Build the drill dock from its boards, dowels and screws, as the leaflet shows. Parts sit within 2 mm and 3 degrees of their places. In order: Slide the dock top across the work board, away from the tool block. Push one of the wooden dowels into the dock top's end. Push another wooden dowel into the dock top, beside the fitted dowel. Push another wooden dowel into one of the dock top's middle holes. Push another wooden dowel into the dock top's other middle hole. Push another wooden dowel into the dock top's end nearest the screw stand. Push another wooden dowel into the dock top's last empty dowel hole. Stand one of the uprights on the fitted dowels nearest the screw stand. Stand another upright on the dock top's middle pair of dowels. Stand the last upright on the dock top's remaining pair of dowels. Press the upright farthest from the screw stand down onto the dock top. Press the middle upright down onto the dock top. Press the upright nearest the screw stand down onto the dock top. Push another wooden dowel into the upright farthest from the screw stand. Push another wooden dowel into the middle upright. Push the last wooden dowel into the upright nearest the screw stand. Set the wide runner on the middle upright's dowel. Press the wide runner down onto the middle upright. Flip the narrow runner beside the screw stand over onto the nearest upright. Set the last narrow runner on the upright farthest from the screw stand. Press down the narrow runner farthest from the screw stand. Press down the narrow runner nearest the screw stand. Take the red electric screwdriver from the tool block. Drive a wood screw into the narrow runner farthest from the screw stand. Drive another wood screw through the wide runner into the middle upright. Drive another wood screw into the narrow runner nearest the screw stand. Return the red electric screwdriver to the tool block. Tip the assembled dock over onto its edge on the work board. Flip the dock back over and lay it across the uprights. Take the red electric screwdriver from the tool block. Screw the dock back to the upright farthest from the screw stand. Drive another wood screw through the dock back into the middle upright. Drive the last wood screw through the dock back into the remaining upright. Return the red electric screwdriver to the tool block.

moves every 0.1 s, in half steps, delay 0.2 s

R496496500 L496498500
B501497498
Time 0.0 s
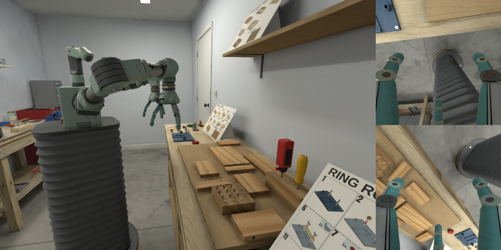C513 R480545457500600500447500585142t500418647i571541647m429541647e439493399 L449551552500600500554500416142t500582647i571459647m429459647e400498602

B504488491
B508475483
B511463475
R509506489 L509500489 B513454469
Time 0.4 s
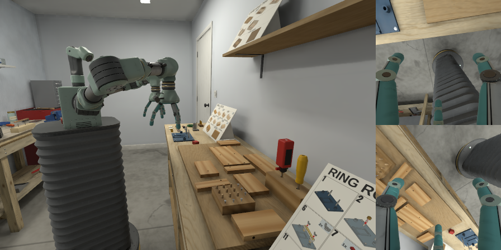C513 R480544454500600500448501585142t500418647i571541647m429541647e439493397 L451551549500600499552499415142t500582647i571459647m429459647e402498600

B515448464
B516446463
B515447464
B513452467
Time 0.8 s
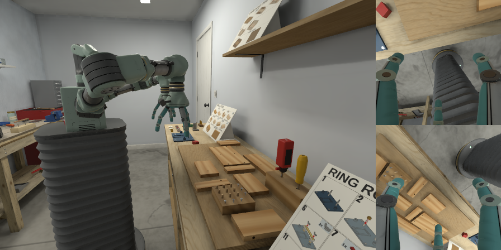C513 R491545427500600500456500590142t500418647i571541647m429541647e444494378 L471552524500600500544500410142t500582647i571459647m429459647e424498583

B511461472
B509472480
B505484489
B503491494
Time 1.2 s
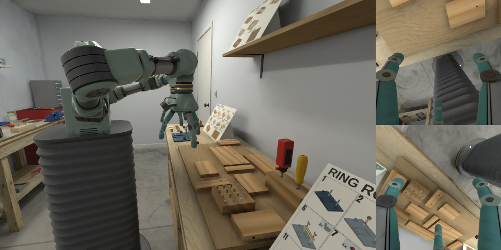C513 R498545401500600501464499593142t500418647i571541647m429541647e446493355 L486551500500600500536500407142t500582647i571459647m429459647e445498562

B506489491
B513478483
B520465473
B524455466
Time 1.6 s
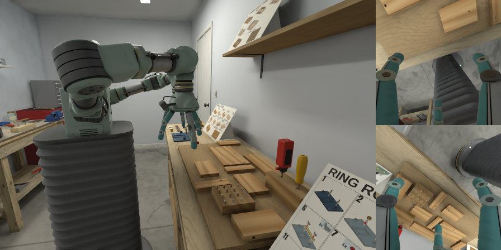C513 R498544396500600499466501594142t500418647i571541647m429541647e447493349 L489551496501600499534499406142t500582647i571459647m429459647e452498556

B527449462
B528448461
B527450463
B523457467
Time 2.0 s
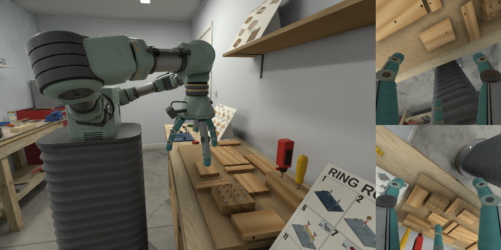C513 R508546368499600500476499597142t500418647i571541647m429541647e450494330 L508552468499600500524500403142t500582647i571459647m429459647e473498534

B518466474
B512478482
B505490492
hold
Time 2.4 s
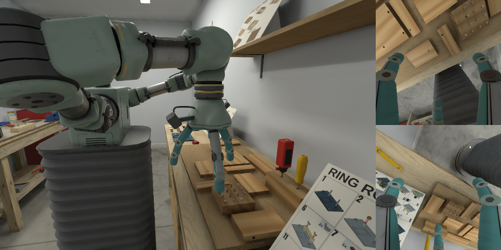C513 R511545345500600500484500599142t500418647i571541647m429541647e451493310 L520551444500600500516500401142t500582647i571459647m429459647e494498513

hold
hold
hold
hold
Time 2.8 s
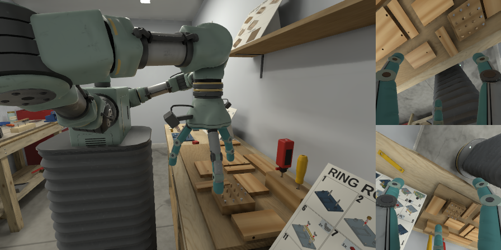C513 R510544344500600500485500599142t500418647i571541647m429541647e450493307 L520551444500600500515500401142t500582647i571459647m429459647e496498510

hold
hold
hold
hold
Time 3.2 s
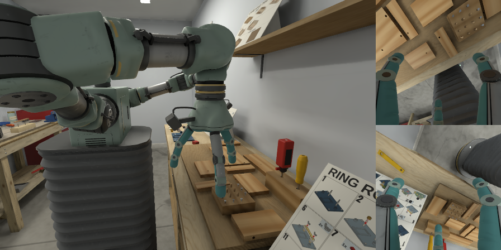C513 R511545342500600500485500599142t500418647i571541647m429541647e451493307 L521552442500600500515500401142t500582647i571459647m429459647e496498508

hold
hold
hold
R501492516498484496500 L501488520498496494500
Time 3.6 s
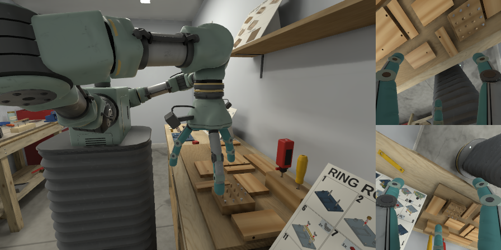C513 R511545343500600500485500599142t500418647i571541647m429541647e451493307 L521551443500600500515500401142t500582647i571459647m429459647e496498509

R505484536497464490500 L505476546499490486500
R513474571495434484500 L512458583498482476500
R519466596492408477500 L516446609496476468500
R524462610490394473500 L519436626497472464500
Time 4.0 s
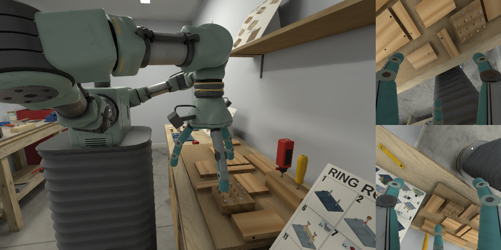C513 R512544346503600499475501597142t500418647i571541647m429541647e451492308 L522550446504600500518499402142t500582647i571459647m429459647e496497511

R526460612488390471500e535452539 L520434632497470462500
R524462606486392473500e535456539 L521434630497470460500
R523464600486398475500e535460539 L521434628497470460500
R521466594484404475500 L523434628497470460500
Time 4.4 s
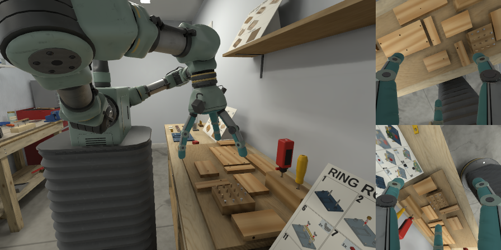C513 R517538363517599499428514568142t500418647i571541647m429541647e455484313 L526540466524597499532492406142t500582647i571459647m429459647e489492529

R522468590482412475500 L523434630497470460500
R520470588478416474500 L522436632497470460500
R520468588476418476500 L521438630497472462500
R520468590472416476500 L516446611496476466500
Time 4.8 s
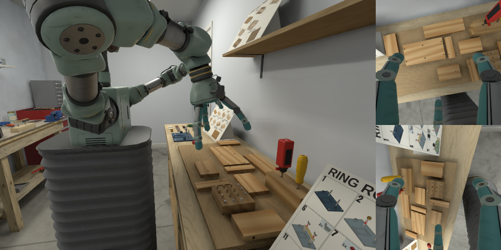C513 R522533377530595501407530520142t500418647i571541647m429541647e460477320 L531530486545589503544481412142t500582647i571459647m429459647e478488546

R521468594466414473500e536456563 L512456587498480474500
R523466600462410471500 L506472553499488484500
R526464604456406469500
R528462608452402466500
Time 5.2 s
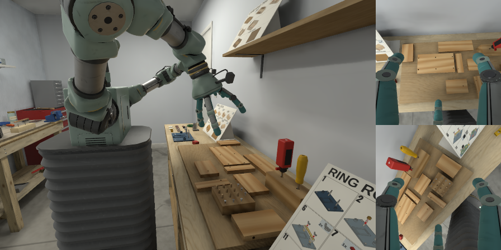C513 R526529392542591502414541471142t500418647i571541647m429541647e465469328 L535521503559580508551470419142t500582647i571459647m429459647e468488558

R528462608450402464500e536462579
R521466594456414469500e538482561
R515474573466434475500e533492543
R509484543479460484500e522498526
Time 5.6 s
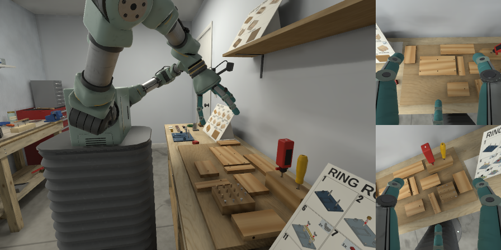C513 R532523409556583505451538422142t500418647i571541647m429541647e470461341 L536520505561579509551469420142t500582647i571459647m429459647e466488560

hold
hold
hold
hold
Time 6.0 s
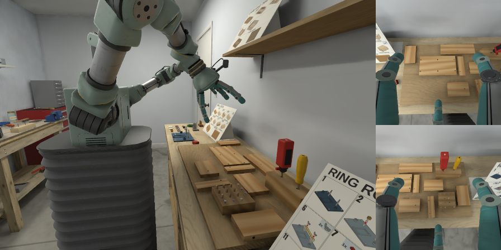C513 R534520417561579509473531409142t500418647i571541647m429541647e474459346 L536520505561579509551469420142t500582647i571459647m429459647e466488560

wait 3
R496496500 L496494500
R494494500
hold
hold
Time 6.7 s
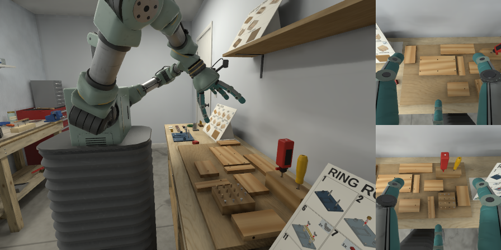C513 R534520417561579509474531409142t500418647i571541647m429541647e474459346 L536520505561579509551469420142t500582647i571459647m429459647e466488560

hold
R498498500
hold
Lt500502499i501499499m499499499
Lt500509496i508495496m492496496
Lt500518488i517491489m483491489
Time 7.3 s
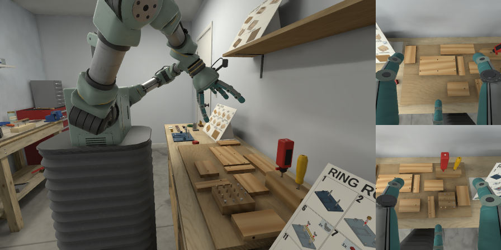C513 R533520417561579509474531409142t500418647i571541647m429541647e474459346 L536520505561579509551469420142t500582647i571459647m429459647e466488560

Lt500523484i521488485m479488485
Lt500518485i517490486m483490486
hold
hold
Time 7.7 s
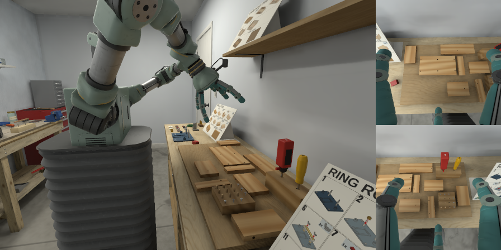C513 R533520417561579509474531409142t500418647i571541647m429541647e474459346 L535520505561579509551469420142t500603633i589449635m411449635e466488560

hold
hold
L502512504492488501500t500495504i495503503m505503503
L507528509484474503500
L517558515467448508500m505503504e530550498
